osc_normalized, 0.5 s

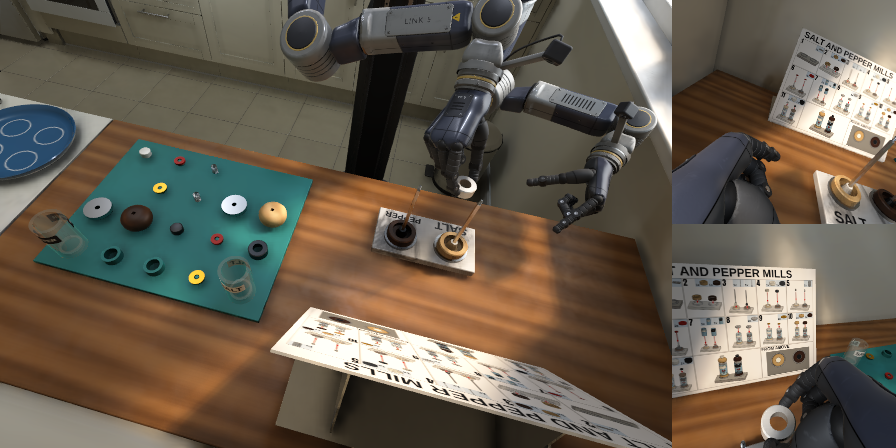R 503 190 1056, 28 38 -88, 81 -58 1, 19, tips 15 23 124, 15 70 125, 6 45 63, -11 43 56, -22 42 51. L 403 390 951, 30 -81 -50, -94 -34 0, 72, tips 15 12 123, 15 -106 124, 6 -44 74, -10 -40 66, -22 -39 59. Base. Camera 928 48 1463, -57 -8 -82, -24 97 7

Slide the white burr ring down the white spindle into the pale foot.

[0.002, 0.229, -0.049, 0.000, 0.000, 0.000, 0.92, 0.000, 0.000, 0.000, 0.000, 0.000, 0.000, 0.000, 0.000, 0.000, 0.000, 0.000, 0.000, 0.000, 0.000, 0.000, 0.000, 0.000, 0.000, 0.000, 0.000, 0.000, -0.50, 0.000, 0.000, 0.000, 0.000, 0.000, 0.000, 0.000, 0.000, 0.000, 0.000, 0.000, 0.000, 0.000, 0.000, 0.000, 0.000, 0.000, 0.000]
